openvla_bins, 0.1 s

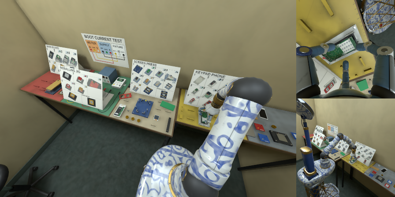R 440 147 775, -3 68 73, -98 13 -17, 57, tips 0 -37 139, 31 18 138, -32 19 138. Base. Camera 726, 0 -64 -77

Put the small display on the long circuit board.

119 124 125 131 134 133 92 128 128 129 128 128 129 128 128 129 128 128 128
